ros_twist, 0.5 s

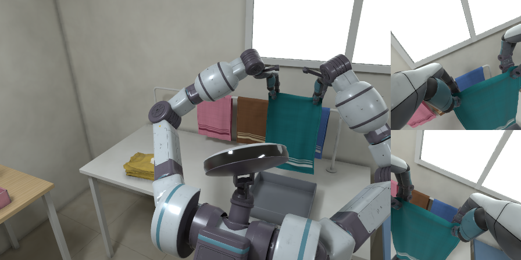R 792 -117 1325, 20 20 -96, 98 -1 20, 0, tips 21 49 153, 30 66 154, 6 65 154. L 793 69 1326, 20 -20 -96, -98 0 -21, 0, tips 22 -48 153, 30 -66 154, 6 -61 155. Base. Camera -554 -242 1816, 78 43 -44, 46 -88 -4

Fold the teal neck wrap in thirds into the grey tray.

right_twist: {linear: {x: -0.041, y: 0.009, z: -0.051}, angular: {x: -0.04, y: 0.02, z: 0.00}}
right_gripper: {position: 0.000}
right_thumb: {thumb_x: 0.000, thumb_y: 0.000, thumb_z: 0.000}
right_index: {index_x: 0.000, index_y: 0.000, index_z: 0.000}
right_middle: {middle_x: 0.000, middle_y: 0.000, middle_z: 0.000}
left_twist: {linear: {x: -0.042, y: 0.008, z: -0.051}, angular: {x: 0.03, y: 0.03, z: 0.02}}
left_gripper: {position: 0.000}
left_thumb: {thumb_x: 0.000, thumb_y: 0.000, thumb_z: 0.000}
left_index: {index_x: 0.000, index_y: 0.000, index_z: 0.000}
left_middle: {middle_x: 0.000, middle_y: 0.000, middle_z: 0.000}
cmd_vel: {linear: {x: 0.000, y: 0.000}, angular: {z: 0.000}}
